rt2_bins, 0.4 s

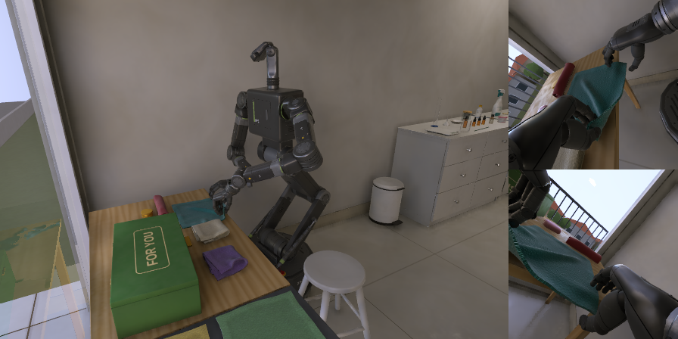R 340 -39 708, 46 -19 -87, 80 -34 50, 56, tips 15 11 125, 21 82 125, 4 83 125, -13 83 122, -28 85 109. L 407 154 740, 0 0 -100, -43 90 0, 0, tips 17 -44 123, 22 -58 126, 4 -53 124, -13 -51 122, -27 -53 110. Base. Camera 1001 1274 1419, -53 -77 -35, -82 57 -1

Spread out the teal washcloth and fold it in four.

0 134 126 128 128 128 128 121 128 131 128 128 126 128 128 127 128 128 125 128 128 126 128 128 128 128 128 128 128 255 128 128 128 128 128 128 128 128 128 128 128 128 128 128 128 128 128 128
